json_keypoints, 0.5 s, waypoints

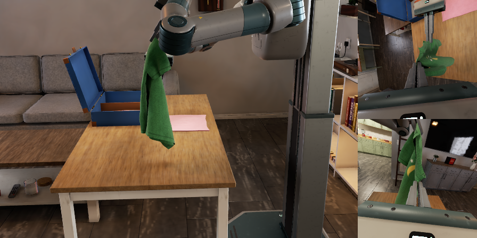R 562 -34 360, 17 96 -22, 98 -16 7, 5. L 546 72 511, 54 -20 -82, -84 -5 -54, 3. Base. Camera 472 1636 701, -1 -95 -32, -100 2 -2
{"right": {"points": [541.2, -149.0, 386.5, 549.6, -31.8, 359.4, 574.0, -35.7, 361.2]}, "left": {"points": [481.4, 96.6, 609.3, 536.7, 71.8, 505.1, 555.6, 72.9, 517.3]}, "base": [0.0, 0.0, 0.000]}

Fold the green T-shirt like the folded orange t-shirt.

{"right": {"points": [546.2, -124.9, 354.6, 550.7, -5.0, 342.6, 574.6, -8.3, 343.0]}, "left": {"points": [476.8, 71.8, 619.7, 537.3, 61.3, 516.1, 553.7, 61.4, 527.6]}, "base": [-0.1, -0.1, 0.000]}
